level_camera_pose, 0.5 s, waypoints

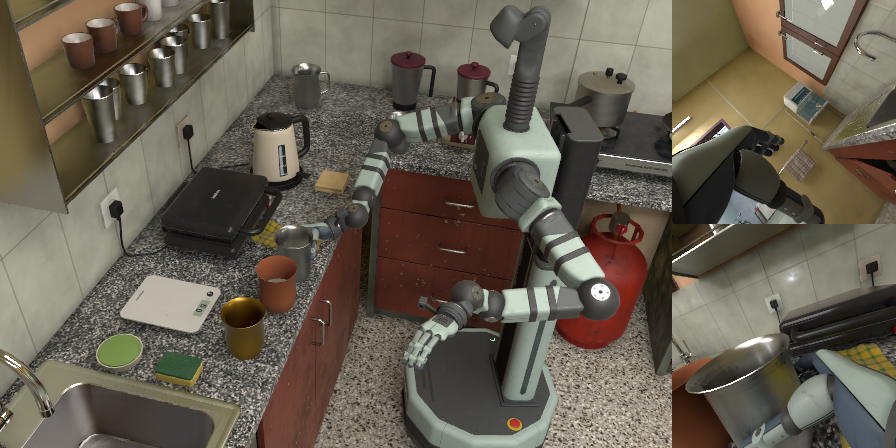R -96 1151 1417, -47 35 -81, -87 -1 50, 81, tips 13 -14 102, 17 81 107, 3 80 107, -11 78 103. L 172 1013 893, -44 65 -62, 37 76 53, 81, tips 13 10 103, 18 -89 104, 3 -90 105, -11 -90 102. Camera 1220, 1 60 80, 100 -1 0
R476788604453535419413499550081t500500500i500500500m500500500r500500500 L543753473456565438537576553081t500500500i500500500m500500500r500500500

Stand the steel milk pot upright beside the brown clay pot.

R475789604453534419413499550081t500499500i499501500m500501500r500501500 L543753474456565438537576553081
